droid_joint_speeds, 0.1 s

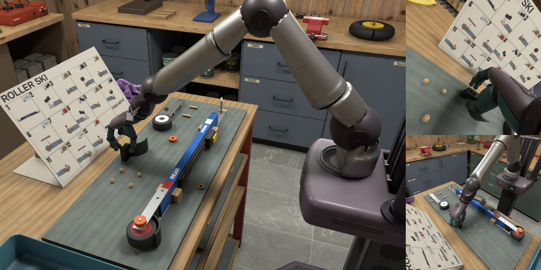R joints -7 44 -4 86 0 14 5, 687 50 58, 0 0 -100, 100 0 0, 33, tips 15 23 124, 23 71 125, 6 71 125, -10 41 66, -21 39 60. Torso joints 681. Base. Camera 176 784 676, 27 -79 -55, -94 -33 1

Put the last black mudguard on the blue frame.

[-0.01, 0.02, -0.01, -0.01, 0.00, -0.01, 0.01, 0.66, 0.000, 0.000, 0.000, 0.000, 0.000, 0.000, 0.000, 0.000, 0.000, 0.000, 0.000, 0.000, 0.000, 0.000, 0.000, 0.000, 0.000, 0.000, 0.00]
